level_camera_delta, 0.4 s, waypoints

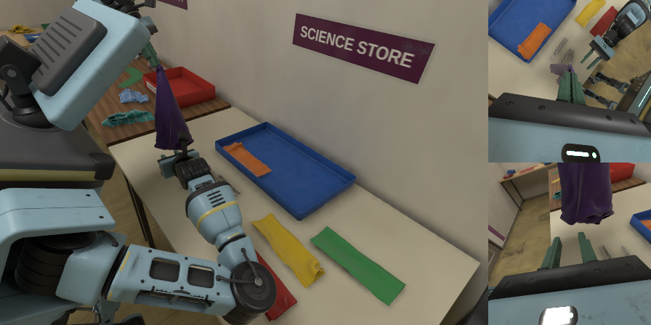R -222 524 697, -50 34 80, 85 0 53, 32. L -260 272 825, 45 86 -24, -44 -2 -90, 2. Base. Camera 714, 1 62 79, 100 -2 0

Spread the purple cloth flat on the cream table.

R511505499500498501500 L500502501506481512498 B500500500
